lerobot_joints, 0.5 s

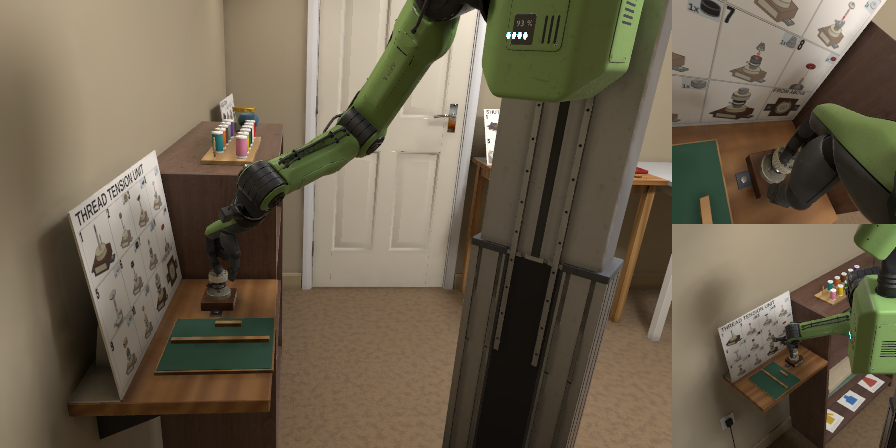R joints -15 37 97 -85 98, 319 -472 90, 0 2 -100, 2 -100 -2, 16, tips 15 24 124, 16 66 125, 6 43 74, -10 40 66. Torso joints 883. Base. Camera 849 270 516, -72 -61 -34, -66 75 4
{"j1.pos": -15.5, "j2.pos": 37.2, "j3.pos": 97.4, "j4.pos": -84.6, "j5.pos": 98.4, "grip.pos": 17, "thumb_x.pos": 15.2, "thumb_y.pos": 23.7, "thumb_z.pos": 124.1, "index_x.pos": 15.8, "index_y.pos": 66.1, "index_z.pos": 124.8, "middle_x.pos": 6.2, "middle_y.pos": 43.4, "middle_z.pos": 74.1, "ring_x.pos": -9.8, "ring_y.pos": 39.9, "ring_z.pos": 66.2, "t1.pos": 883.1, "forward.pos": 0.0, "left.pos": 0.0, "turn_left.pos": 0.0}

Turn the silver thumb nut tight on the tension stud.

{"j1.pos": -16.9, "j2.pos": 39.5, "j3.pos": 95.6, "j4.pos": -81.7, "j5.pos": 99.9, "grip.pos": 19, "thumb_x.pos": 15.6, "thumb_y.pos": 24.2, "thumb_z.pos": 124.1, "index_x.pos": 14.5, "index_y.pos": 72.7, "index_z.pos": 125.7, "middle_x.pos": 6.2, "middle_y.pos": 43.5, "middle_z.pos": 74.3, "ring_x.pos": -9.8, "ring_y.pos": 39.9, "ring_z.pos": 65.9, "t1.pos": 883.1, "forward.pos": 0.0, "left.pos": 0.0, "turn_left.pos": 0.0}
